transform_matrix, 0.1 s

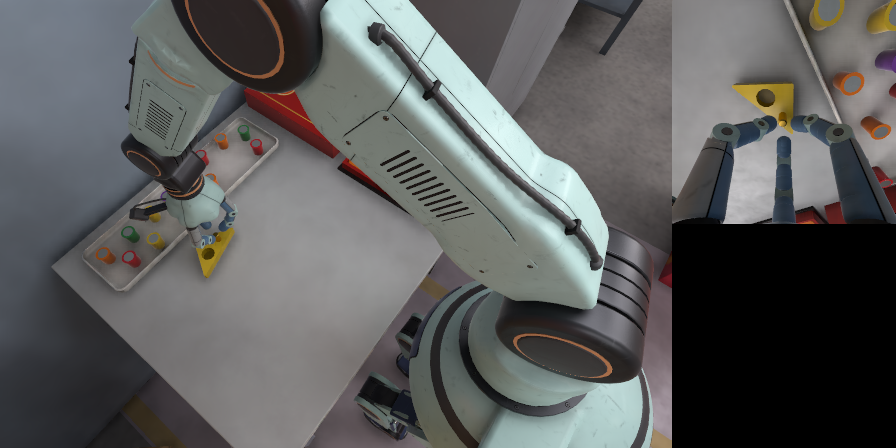R 491 101 840, 1 0 -100, 49 -87 0, 20, tips 0 -18 147, 15 9 147, -15 9 147. Base. Camera 84 231 1514, 30 -37 -88, -79 -61 -1
matrix: 0.873 0.488 0.005 0.491 0.488 -0.873 0.003 0.101 0.006 0.000 -1.000 0.840; gripper: 0.020; thumb: 0.000 -0.018 0.147; index: 0.015 0.009 0.147; middle: -0.015 0.009 0.147
base: 0.000 0.000 0.000

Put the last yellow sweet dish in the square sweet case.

matrix: 0.873 0.488 0.005 0.490 0.488 -0.873 0.003 0.102 0.006 0.000 -1.000 0.833
